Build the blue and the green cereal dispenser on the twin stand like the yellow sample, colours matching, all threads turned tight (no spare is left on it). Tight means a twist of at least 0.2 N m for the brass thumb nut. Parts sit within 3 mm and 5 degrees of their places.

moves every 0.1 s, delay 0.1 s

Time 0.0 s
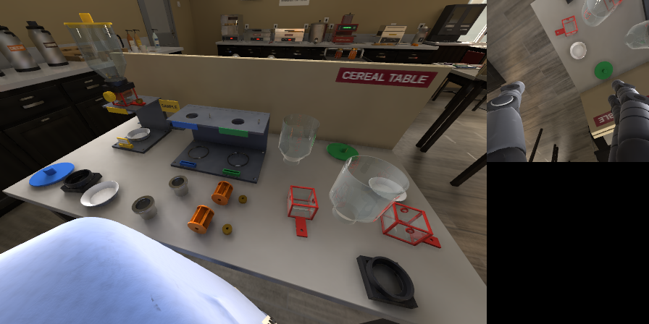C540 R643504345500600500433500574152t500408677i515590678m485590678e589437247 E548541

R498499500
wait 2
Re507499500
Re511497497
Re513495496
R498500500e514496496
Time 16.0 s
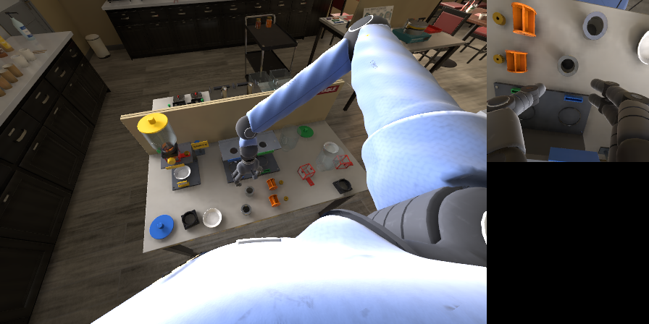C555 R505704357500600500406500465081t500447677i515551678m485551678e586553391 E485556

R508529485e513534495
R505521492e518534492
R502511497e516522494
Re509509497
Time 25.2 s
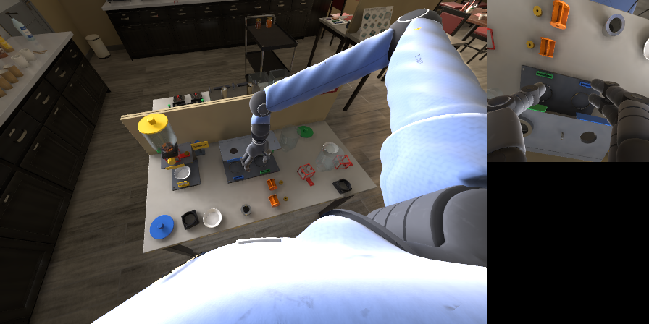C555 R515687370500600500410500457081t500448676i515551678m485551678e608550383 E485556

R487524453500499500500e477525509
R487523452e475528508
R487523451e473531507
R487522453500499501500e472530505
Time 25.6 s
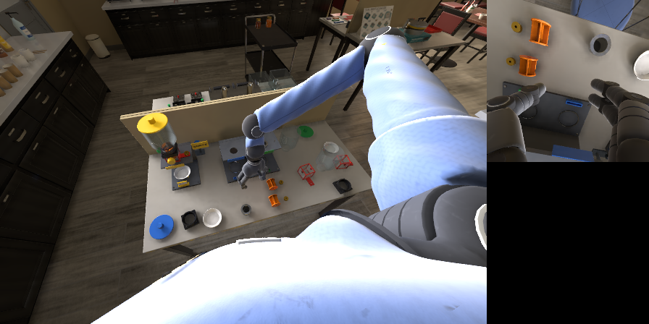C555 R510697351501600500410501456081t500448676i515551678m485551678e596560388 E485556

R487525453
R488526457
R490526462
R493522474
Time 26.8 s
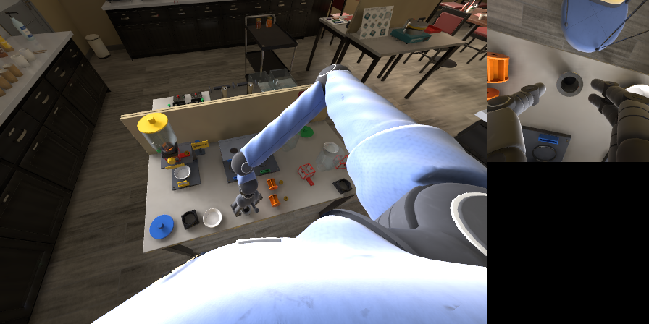C555 R503717324500600500411500455080t500448676i515551678m485551678e576584390 E485556

R498513499t500512500i500488500m500488500
R499507498t500512500i500488500m500488500
Rt500511500i500488500m500488500
Rt500504499i500497499m500497499
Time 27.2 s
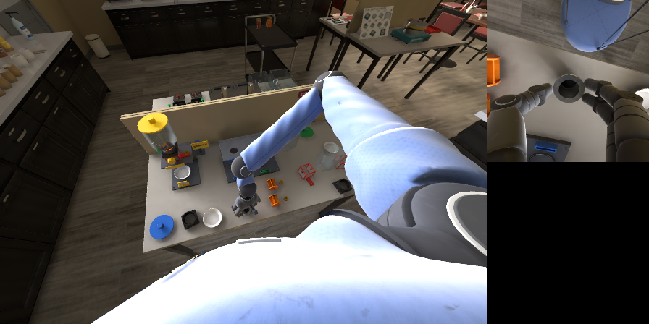C555 R502723324500600500411500455051t500463677i515537678m485536678e576589388 E485556

Rt500511496i500492497m500493497
Rt500520493i500486495m500487496
Rt500521494i500485496m500486497
Rt500521494i500482496m500484496
Rm500483496
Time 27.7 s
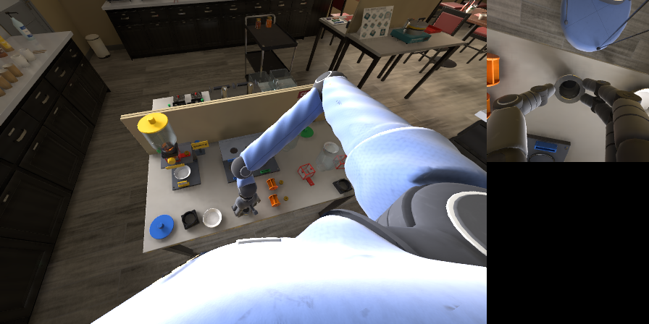C555 R502723324500600500411500455047t500465676i515535678m485534678e576589388 E485556

hold
hold
R499490501
R497480505
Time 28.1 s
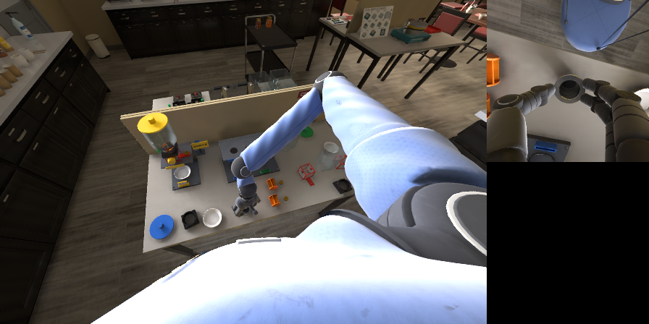C555 R502723324500600500411500455047t500465676i515535678m485534678e576589388 E485556

R494471515
R491466524501500500500e504465506
R488461531502500500500e505459507
R486459533502501500500e507461505
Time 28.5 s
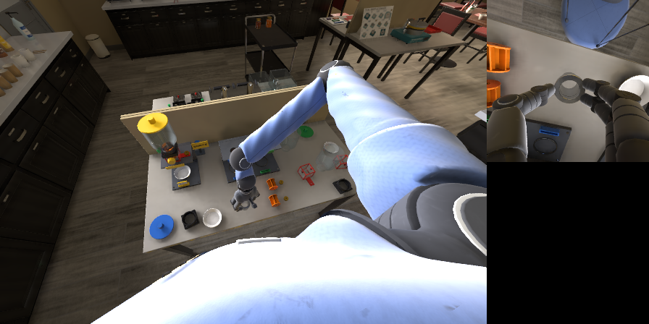C555 R500712331499600501411500455047t500465676i515535678m485534678e576578391 E485556

R488459533502501501500e510460502
R489458533503501501500
R489458535503501501500
R488461536502501501500
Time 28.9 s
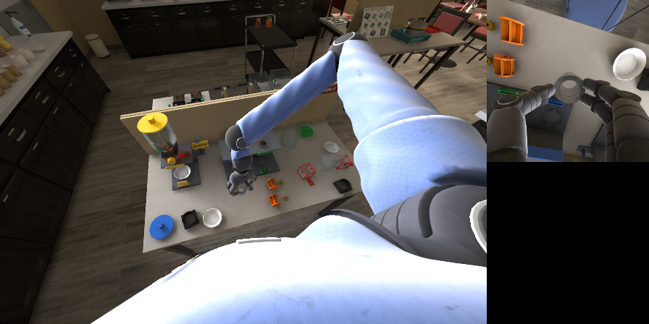C555 R495694345498600504410500456047t500465676i515535678m485534678e579561392 E485556

R489465540503500501500e514468497
R490469543503500501500
R490473546503501501500
R491479547502501501500
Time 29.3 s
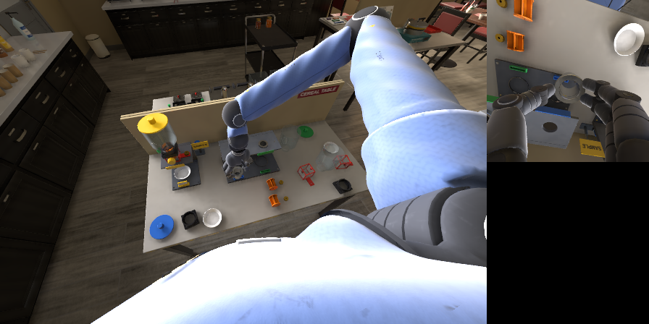C555 R491680363496600508410500456047t500465676i515535678m485534678e584548391 E485556

R491483550503501501500e509487497
R491487550e505489498
R491491549503500501500e505494498
R492498545e503502499
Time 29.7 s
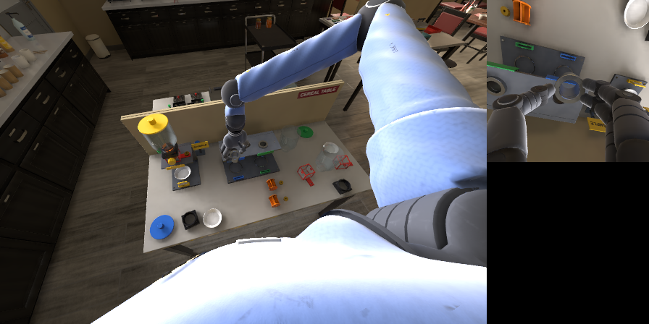C555 R487673387495599511409500458047t500465676i515535678m485534678e587542390 E485556

R495504532e502505500
R497508518
R498507506
hold
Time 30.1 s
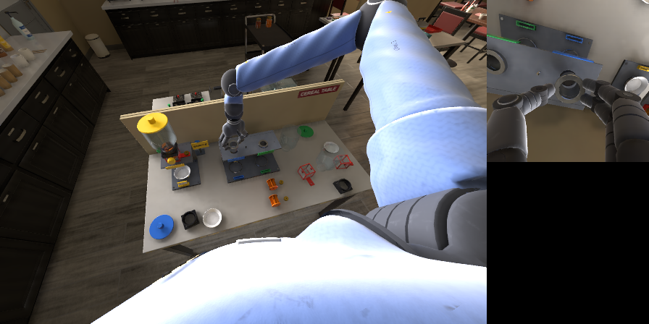C555 R485675399495599512410500457047t500465676i515535678m485534678e586543390 E485556

hold
R500498498501501500500
hold
R499499499
